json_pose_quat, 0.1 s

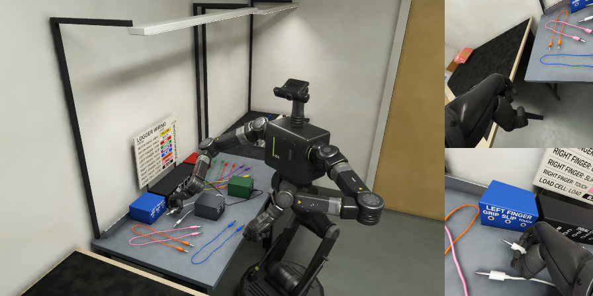R 533 -317 846, 30 7 -95, 23 -97 0, 2, tips 20 34 106, 19 57 108, 6 45 63, -10 43 56, -22 42 51. L 439 244 999, 0 0 -100, -94 34 0, 17, tips 17 -25 106, 17 -69 108, 6 -44 74, -10 -40 66, -22 -39 59. Base. Camera 1199 1087 1947, -52 -74 -43, -82 58 -1
{"right": {"position": [0.533, -0.317, 0.846], "rotation": [0.018, -0.981, -0.115, -0.154], "gripper": 0.002, "thumb": [0.020, 0.034, 0.106], "index": [0.019, 0.057, 0.108], "middle": [0.006, 0.045, 0.063], "ring": [-0.010, 0.043, 0.056], "little": [-0.022, 0.042, 0.051]}, "left": {"position": [0.439, 0.244, 0.999], "rotation": [0.002, -0.572, 0.820, 0.000], "gripper": 0.017, "thumb": [0.017, -0.025, 0.106], "index": [0.017, -0.069, 0.108], "middle": [0.006, -0.044, 0.074], "ring": [-0.010, -0.040, 0.066], "little": [-0.022, -0.039, 0.059]}, "base": [0.000, 0.000, 0.000]}

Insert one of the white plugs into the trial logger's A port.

{"right": {"position": [0.532, -0.314, 0.891], "gripper": 0.000, "thumb": [0.021, 0.046, 0.101], "index": [0.021, 0.046, 0.101], "middle": [0.007, 0.045, 0.063], "ring": [-0.010, 0.044, 0.055]}, "left": {"gripper": 0.016, "middle": [0.006, -0.044, 0.075], "little": [-0.021, -0.039, 0.059]}}
